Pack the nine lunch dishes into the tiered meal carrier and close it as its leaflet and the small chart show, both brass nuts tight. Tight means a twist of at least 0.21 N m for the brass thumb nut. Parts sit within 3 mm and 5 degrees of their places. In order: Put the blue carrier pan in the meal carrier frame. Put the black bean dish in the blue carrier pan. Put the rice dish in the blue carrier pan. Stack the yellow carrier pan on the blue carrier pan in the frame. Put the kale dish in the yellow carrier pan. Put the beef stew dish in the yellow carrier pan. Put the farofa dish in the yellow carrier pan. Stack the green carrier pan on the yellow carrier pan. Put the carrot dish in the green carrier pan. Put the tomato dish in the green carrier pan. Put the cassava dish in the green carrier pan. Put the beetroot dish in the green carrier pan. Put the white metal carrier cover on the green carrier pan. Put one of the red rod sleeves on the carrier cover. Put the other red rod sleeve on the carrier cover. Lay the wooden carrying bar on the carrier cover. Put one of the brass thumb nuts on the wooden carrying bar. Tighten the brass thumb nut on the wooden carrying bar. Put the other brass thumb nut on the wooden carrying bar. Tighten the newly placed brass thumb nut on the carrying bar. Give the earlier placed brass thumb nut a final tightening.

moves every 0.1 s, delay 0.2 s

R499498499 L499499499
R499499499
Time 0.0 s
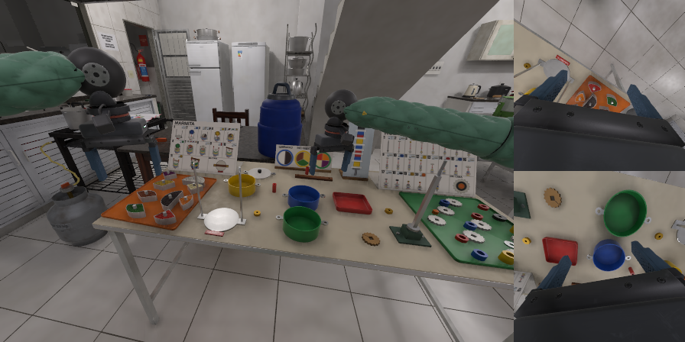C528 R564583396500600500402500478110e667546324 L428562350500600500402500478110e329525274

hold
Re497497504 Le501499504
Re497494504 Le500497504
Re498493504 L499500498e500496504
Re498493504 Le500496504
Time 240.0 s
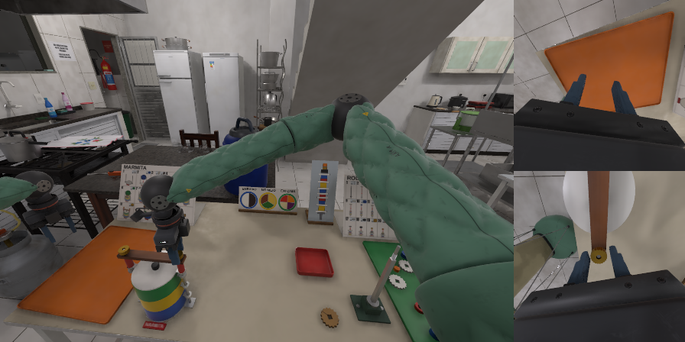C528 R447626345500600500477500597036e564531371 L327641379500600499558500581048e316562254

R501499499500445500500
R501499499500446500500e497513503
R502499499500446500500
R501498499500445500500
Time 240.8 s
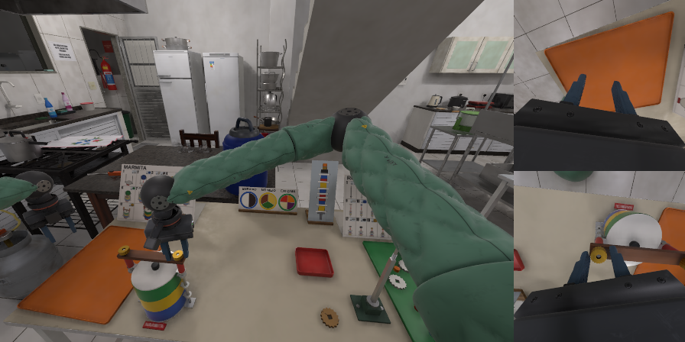C528 R447626345500600500406500467036e566539373 L327641379500600500558500581048e316562254

R502499499500446501500
R502499499500452500500
R501499499500461500463
R500498499501475500500
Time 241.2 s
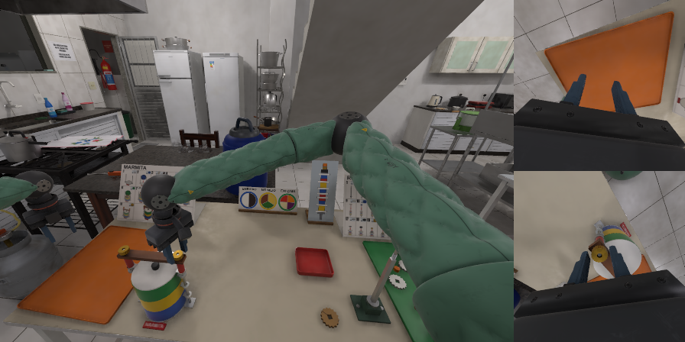C528 R447626345500600500460499408036e567543374 L327641379500600500558500581048e316562254

R501498499501490500500e494501500
hold
R501499499500501500500
R501499499500513500500
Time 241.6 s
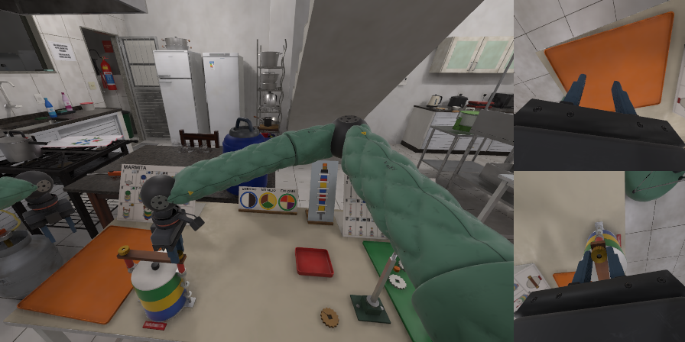C528 R447626345500600500499500400027e567544374 L327641379500600499558500581048e316562254

R501499499500527500500
R501499499500540500500e495499500
R501499499500549500500
R501499499500553500500
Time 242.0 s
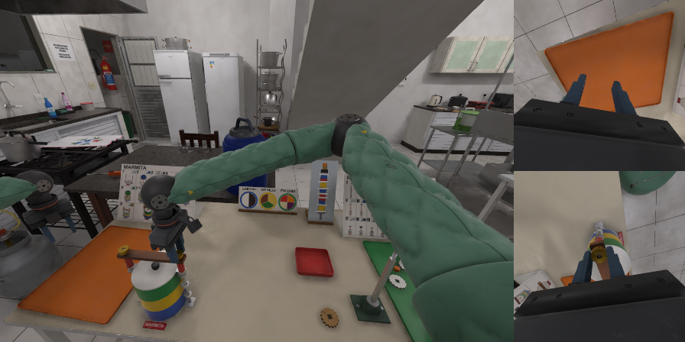C528 R447626345500600500479500402026e567544374 L327641379500600500558500581048e316562254

R501499499500552500500e493496499
R501499499500554500500
R501499498500555500500
R501499498500554500500e493497499
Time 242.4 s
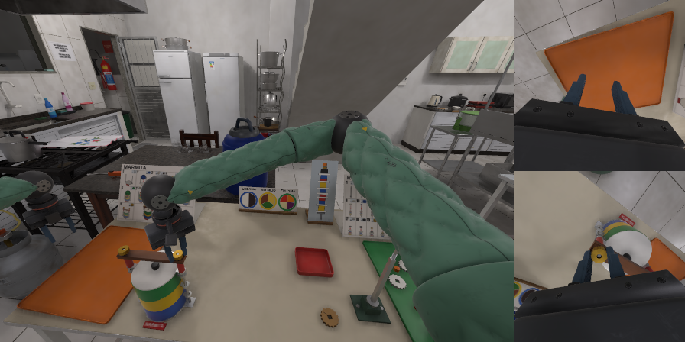C528 R447626345500600500417500444026e566540374 L327641379500600499558500581048e316562254

R500499498500554500500
R500499498500554500500
R500499499500553500500e493495499
R500499499500553500500
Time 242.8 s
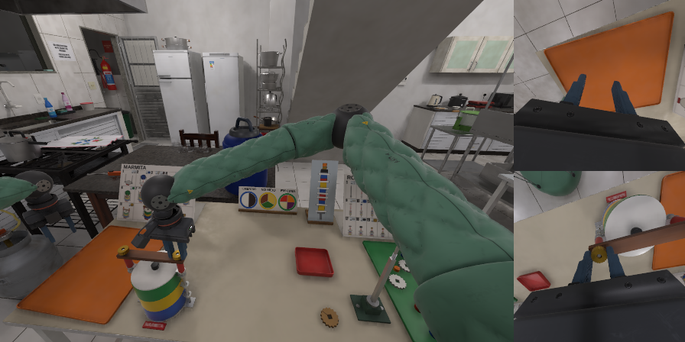C528 R447626345500600500403500523026e566537373 L327641379500600499558500581048e316562254

R500499499500555500500
R500499499500555500500e494494499
R500499500500555500500
R499499500500554500500e494494499
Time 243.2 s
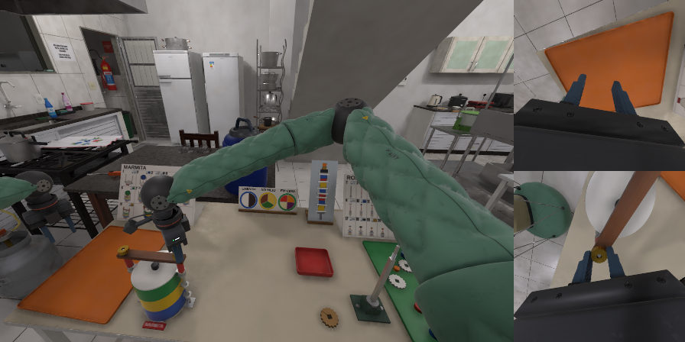C528 R447626345500600500460500591026e564532372 L327641379500600500558500581048e316562254

R499499500500554500500
R499499500500553500500e493492498
R499499500501554501500
R500499500501555501500
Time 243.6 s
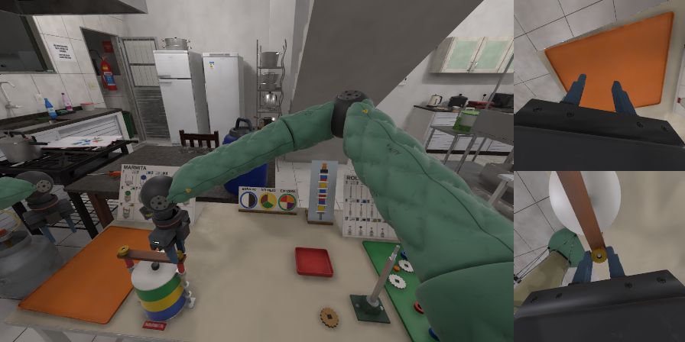C528 R447626345501600499529500596027e563529371 L327641379500600500558500581048e316563254

R500498500500555500500e493491497
R501498499500555500500
R501498499501554500500
R501498498500548500500e491491497
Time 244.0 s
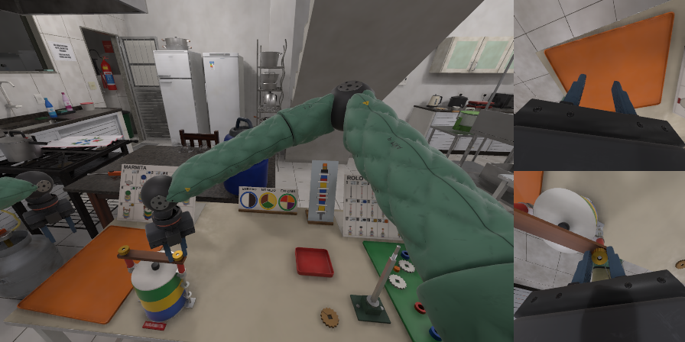C528 R447626345500600499590500544027e562522369 L327641379500600499558500581048e316562254

R501498498500539500500
R501498499500524500500
R500498500
R500498500500502500500
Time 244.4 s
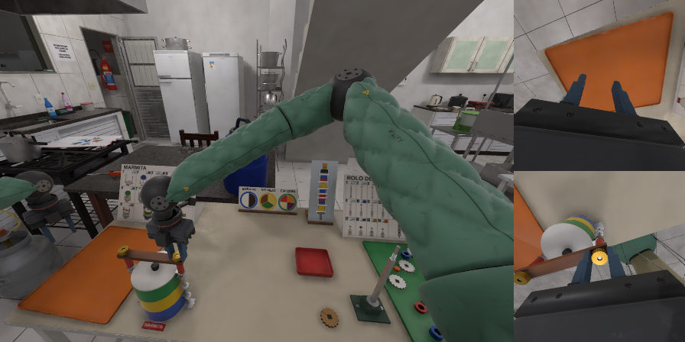C528 R447626345500600500597500475028e559516367 L327641379500600500558500581048e316562254

hold
hold
R500498500500506501500
R500498500500513501500
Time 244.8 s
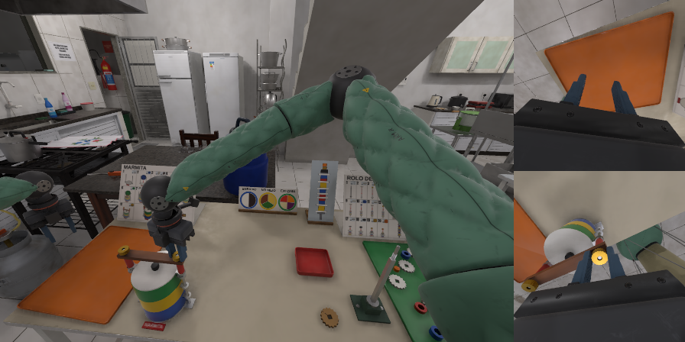C528 R447626345501600499594499467027e559516367 L327641379500600499558500581048e316562254

R500498500501511500500
hold
hold
R500498499500507501500
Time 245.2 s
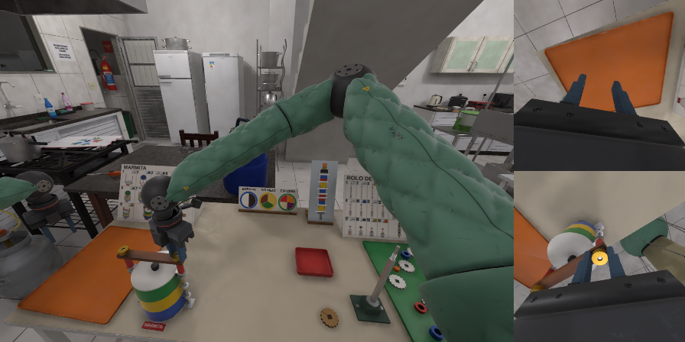C528 R447626345500600500589500455027e558515366 L327641379500600500558500581048e316562254

R500498499500513501500
R499498500500510501500
hold
hold
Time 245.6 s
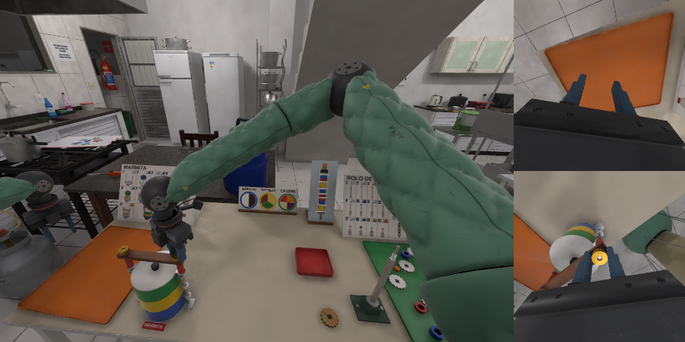C528 R447626345500600500584500446027e558514366 L327641379500600500558500581048e316562254

R500498500500507500500
R500498500500513500500
R499498500500510501500
hold
